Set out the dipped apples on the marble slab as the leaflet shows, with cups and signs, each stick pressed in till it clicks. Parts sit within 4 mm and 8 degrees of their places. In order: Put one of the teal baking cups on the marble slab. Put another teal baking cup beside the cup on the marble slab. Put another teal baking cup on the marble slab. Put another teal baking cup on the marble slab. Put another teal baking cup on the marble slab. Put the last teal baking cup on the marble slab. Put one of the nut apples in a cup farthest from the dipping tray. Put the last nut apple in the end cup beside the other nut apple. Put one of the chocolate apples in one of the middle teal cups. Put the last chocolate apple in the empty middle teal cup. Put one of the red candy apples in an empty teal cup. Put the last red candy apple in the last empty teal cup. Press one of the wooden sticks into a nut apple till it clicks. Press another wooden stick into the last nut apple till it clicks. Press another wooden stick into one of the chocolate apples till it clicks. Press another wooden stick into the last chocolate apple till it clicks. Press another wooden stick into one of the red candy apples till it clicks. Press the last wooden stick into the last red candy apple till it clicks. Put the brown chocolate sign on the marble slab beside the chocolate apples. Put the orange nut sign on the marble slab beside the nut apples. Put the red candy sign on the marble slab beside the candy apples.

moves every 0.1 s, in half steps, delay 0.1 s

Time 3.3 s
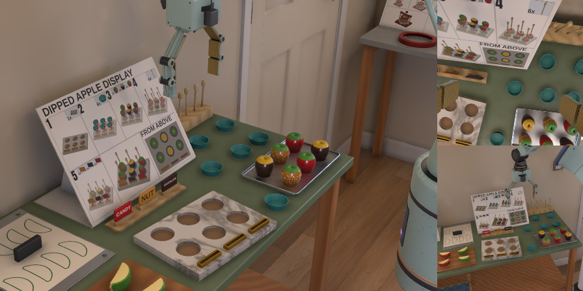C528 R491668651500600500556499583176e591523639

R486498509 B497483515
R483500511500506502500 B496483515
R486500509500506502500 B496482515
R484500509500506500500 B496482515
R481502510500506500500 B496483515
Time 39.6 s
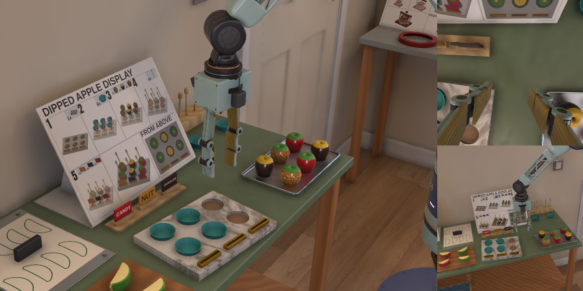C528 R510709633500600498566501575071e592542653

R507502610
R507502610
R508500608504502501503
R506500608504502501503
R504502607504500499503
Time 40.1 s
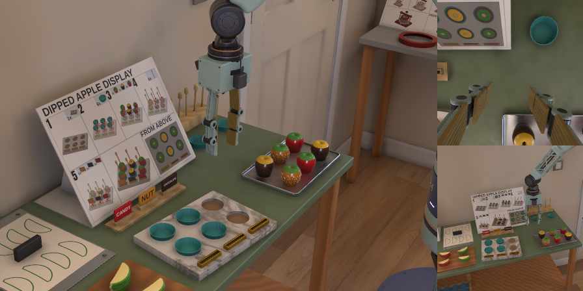C528 R512710662499600498566502575073e594540669

R505502610
R506502608
R508500608
R506502608
R505502610
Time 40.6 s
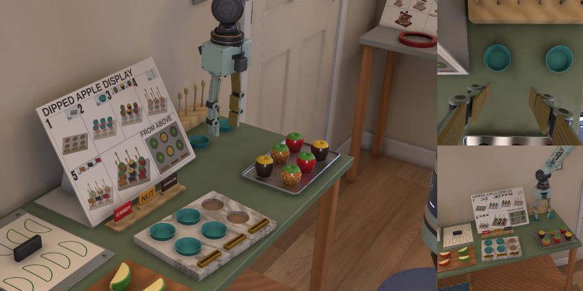C528 R513710691500600498566501575074e594540685

R504504607
R506506597
R503512570
R501518541
R499514516
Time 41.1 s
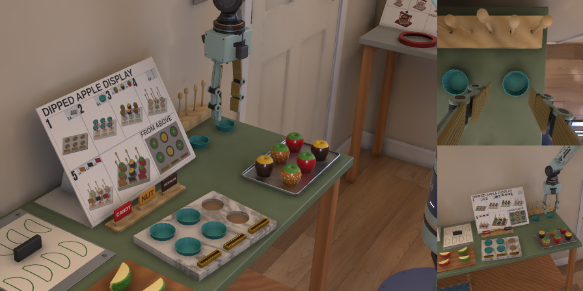C528 R515712715500600498566501575074e593542697

R499506504
hold
R500500500
R500502500
R500512500
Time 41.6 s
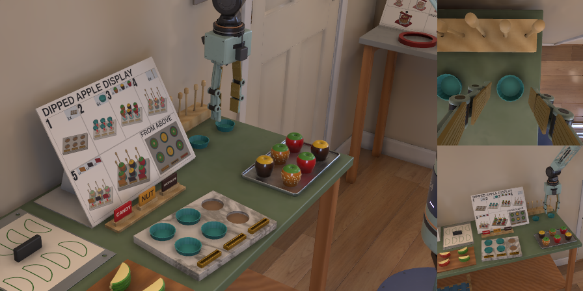C528 R515713716500600500566500575074e593543697

R500522500
R500528500
R500526500
R500522500
R500516500500500502481
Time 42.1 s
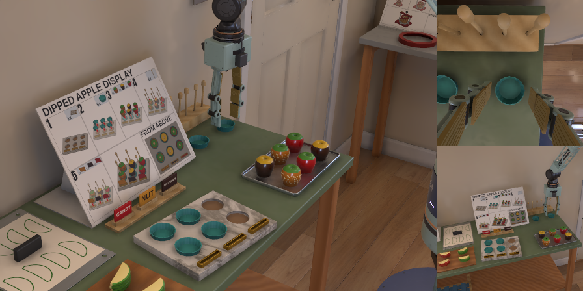C528 R515719716500600500566500575074e589546698

R500508500
R500506500
hold
hold
hold
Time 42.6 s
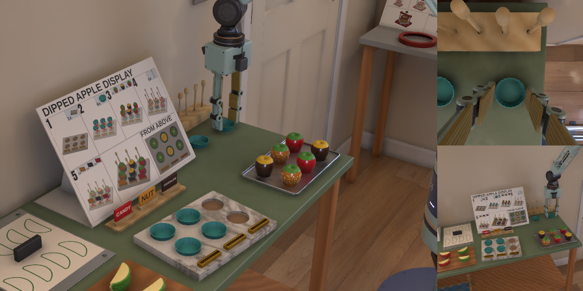C528 R515721716500600500566501575059e589546698

hold
R500500500500500500495
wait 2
R499484477
R500468453
R500466422
R498480403500500498500
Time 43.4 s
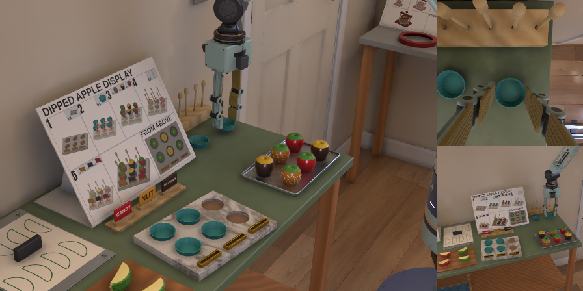C528 R515716707499600500566501575058e592543692

R496488393
R497490391
R497492391
R495492390
R493492390
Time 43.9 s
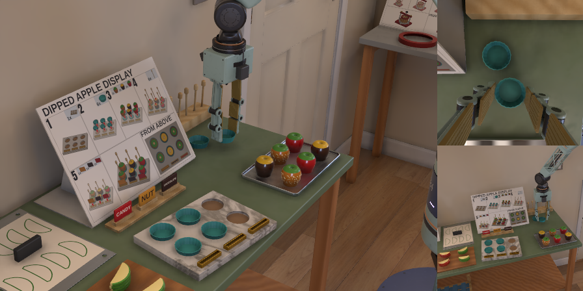C528 R514713678500600502566499575058e592541675

R491494390
R488494391
R488494391
R488492391
R486492391
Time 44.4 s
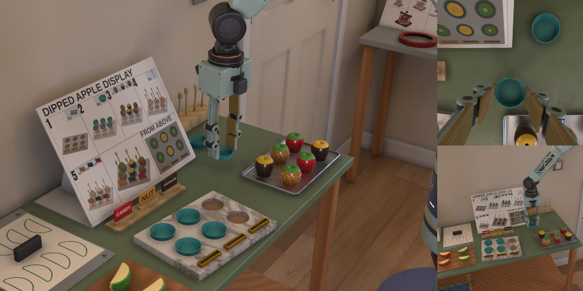C528 R511711649500600501566499575058e592542659

R486494391
R486496391
R486496391
R486496393
R488500395
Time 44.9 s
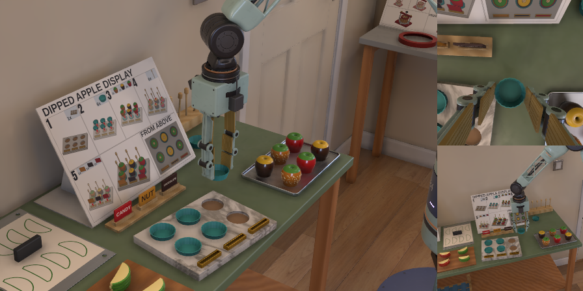C528 R507710620500600501566499575058e591545643

R488506401
R490514422
R492518449
R497514477
R497504493
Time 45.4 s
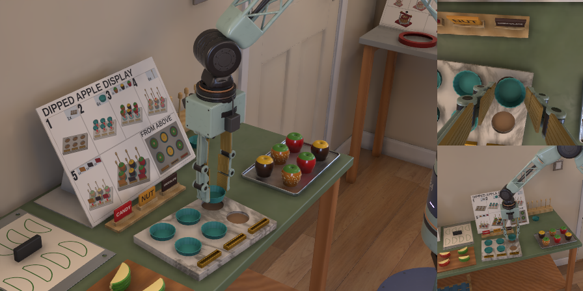C528 R505713602500600501566499575058e588551633

hold
hold
R500508502
R500516500
R500522500
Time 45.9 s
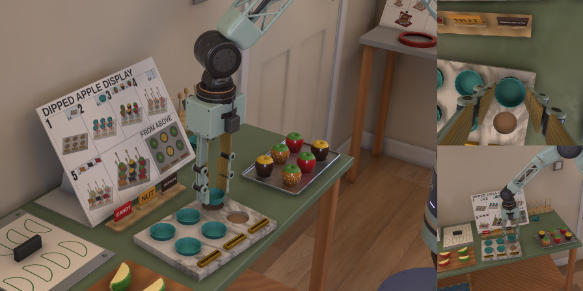C528 R505714602500600500566500575058e588551633

R500522500
R500518500
R500512500500500500510
R500504500500500502509
hold
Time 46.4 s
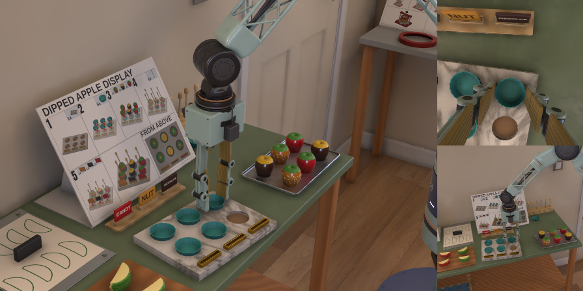C528 R505718602500600500566500575062e586553633

R500500500500500500500
R500500500
hold
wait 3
R500476508500496500500
R499454524500492500500
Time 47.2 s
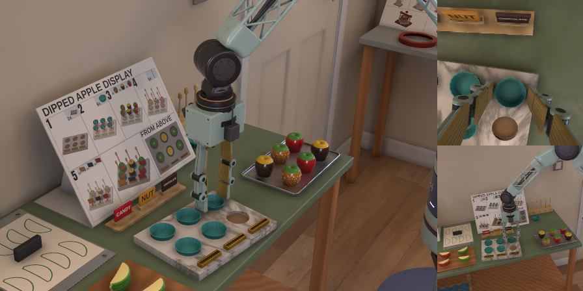C528 R505718602500600500566500575068e587552633

R496452558500482500500
R489474590500470500503
R489490608500466498500
R488494612500466498500
R488498612502464500500
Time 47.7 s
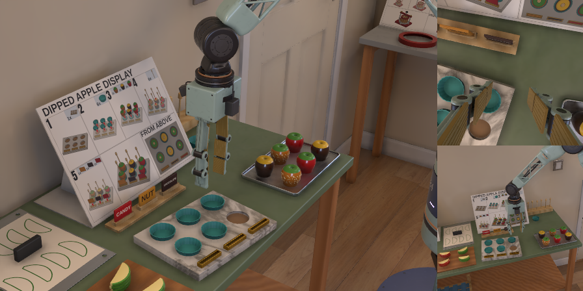C528 R503710622500600499547501588071e589546647

R490500612502464500500
R491500611502466500500
R488502612504466499503
R489502610504466501500
R489504610504466501500
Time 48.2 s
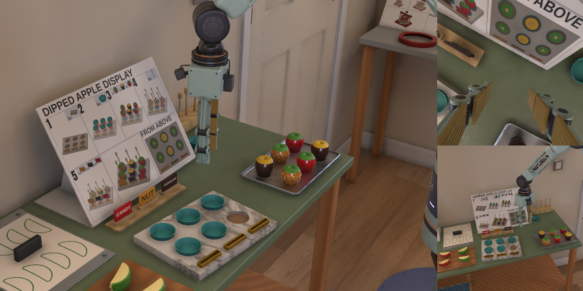C528 R501709652500600499516501599074e587545664

R488502612504466501500
R489502610504466501500
R487502608504474501500
R485504599504484501500
R485514568504492499500
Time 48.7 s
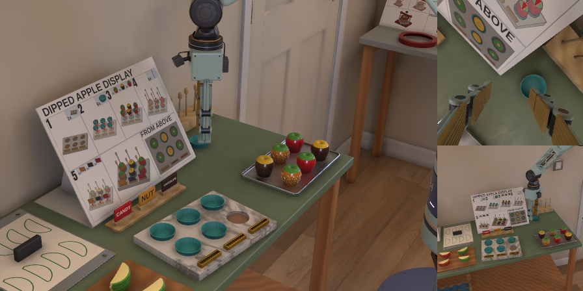C528 R497710681500600499488501599074e585547679

R488522536
R492518510504500501500
hold
hold
hold
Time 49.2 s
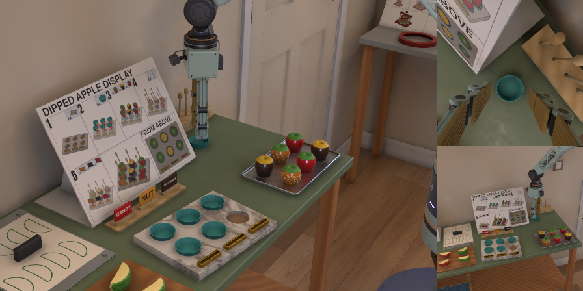C528 R495713688500600499485501599074e583549681

R500512500
R500522500
R500530500
R500528498
R500522500
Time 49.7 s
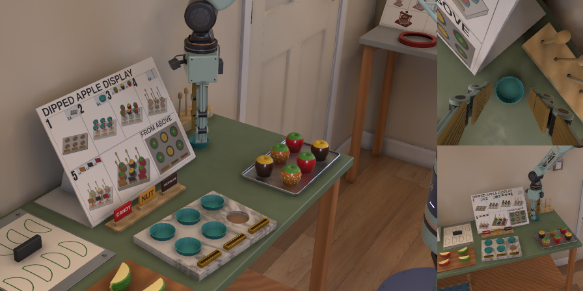C528 R495718688500600500485500599074e580552681

R500516500500500500481
R500508500
R500506500
hold
hold
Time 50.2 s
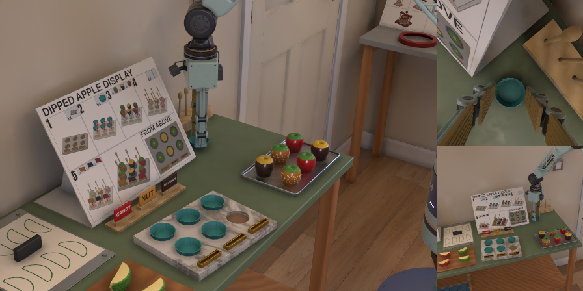C528 R495721688500600500485500599058e579553682

hold
R500502500500500500496
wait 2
R517482489
R532464476
R544462446
R548480418
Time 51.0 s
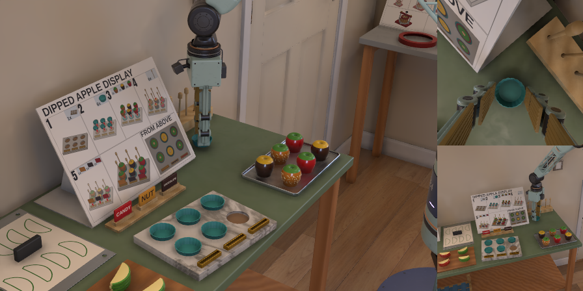C528 R500716684499600500485500599058e585547678

R542492399
R533490393
R525492391
R521492390
R519492390
